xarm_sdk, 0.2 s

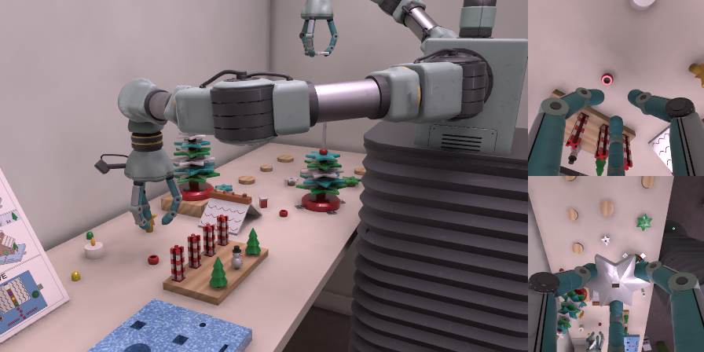R 453 -248 412, 0 -1 -100, -87 49 -1, 46, tips 0 -32 146, 27 15 146, -27 16 146. L 571 379 94, 0 -1 -100, 91 -41 0, 34, tips 0 25 147, 22 -12 146, -22 -12 147. Base. Camera 4 1040 455, 41 -86 -30, -90 -43 1
right.set_servo_cartesian([452.8, -247.6, 412.2, -179.6, -0.5, -119.7])
right.set_gripper_position(277)
right.move_thumb(0.0, -31.7, 146.3)
right.move_index(27.0, 14.9, 146.4)
right.move_middle(-26.6, 15.8, 146.3)
left.set_servo_cartesian([570.9, 379.4, 94.1, 180.0, 0.3, 65.5])
left.set_gripper_position(202)
left.move_thumb(0.0, 25.0, 146.9)
left.move_index(21.8, -12.0, 146.2)
left.move_middle(-21.5, -12.2, 146.8)
base.move(0.0, 0.0, 0.0)

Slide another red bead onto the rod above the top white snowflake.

right.set_servo_cartesian([433.7, -204.3, 390.3, -179.9, -0.3, -119.7])
right.set_gripper_position(190)
right.move_thumb(0.0, -20.8, 142.9)
right.move_index(10.7, 6.3, 140.1)
right.move_middle(-10.6, 7.8, 140.3)
left.set_servo_cartesian([565.6, 396.8, 59.2, 180.0, 0.3, 67.6])
left.set_gripper_position(198)
left.move_index(21.0, -11.5, 146.3)
left.move_middle(-21.5, -12.1, 146.9)
